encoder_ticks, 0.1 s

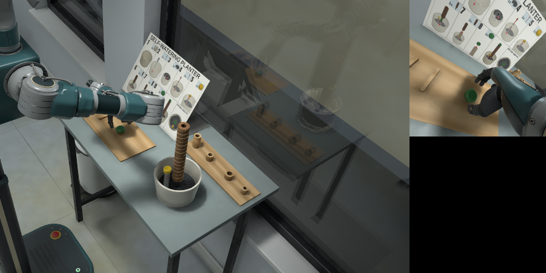R joints 71 16 -115 105 26 -80 115, 449 57 64, -1 1 -100, 100 -9 -1, 58, tips 15 10 125, 24 83 125, 6 83 125, -10 40 66, -22 39 59. Torso joints 785. Base. Camera -267 -1147 1313, 52 52 -68, 77 -62 12
2853,2232,745,3248,2346,1138,3353,58,15,10,125,24,83,125,6,83,125,-10,40,66,-22,39,59,785,0,0,2048

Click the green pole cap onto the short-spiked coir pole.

2846,2231,742,3239,2338,1143,3354,52,15,15,125,23,78,125,6,78,125,-10,40,65,-21,39,59,785,0,0,2048
